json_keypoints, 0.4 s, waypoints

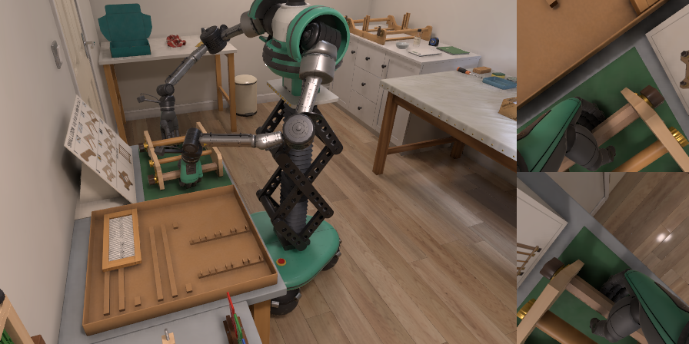R 498 -123 42, 0 87 -50, 10 -49 -86, 37, tips 15 20 124, 21 73 125, 4 71 125, -13 74 122, -27 76 109. L 482 124 42, 11 -87 -48, -3 -49 87, 37, tips 15 -20 124, 21 -73 126, 4 -72 125, -12 -73 121, -28 -76 109. Base. Camera 565 1252 750, -27 -80 -54, -95 32 0
{"right": {"points": [498.5, -227.0, 101.2, 495.5, -108.7, 66.4, 501.2, -136.8, 17.0], "thumb": [15.0, 20.2, 124.5], "index": [20.8, 73.1, 125.3], "middle": [4.1, 71.5, 124.9], "ring": [-12.6, 73.9, 121.7], "little": [-27.1, 76.2, 109.2]}, "left": {"points": [469.0, 228.6, 99.6, 480.9, 110.3, 66.9, 482.3, 138.0, 17.0], "thumb": [14.8, -20.5, 124.2], "index": [21.4, -73.4, 125.5], "middle": [4.3, -71.6, 125.0], "ring": [-12.1, -73.5, 121.3], "little": [-27.7, -75.7, 108.9]}, "base": [0.0, 0.0, 0.000]}

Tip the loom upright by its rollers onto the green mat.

{"right": {"points": [500.0, -270.3, 144.1, 496.7, -151.5, 110.2, 502.7, -180.9, 58.7], "thumb": [15.1, 20.3, 124.5], "index": [20.8, 73.0, 125.3], "middle": [4.1, 75.7, 125.7], "ring": [-12.5, 73.9, 121.6], "little": [-27.2, 76.9, 109.1]}, "left": {"points": [464.5, 273.1, 140.9, 476.3, 154.0, 109.3, 477.8, 183.6, 56.5], "thumb": [14.6, -20.6, 124.2], "index": [22.1, -73.6, 125.5], "middle": [4.2, -77.8, 126.1], "ring": [-12.1, -73.6, 121.3], "little": [-27.4, -75.4, 108.9]}}
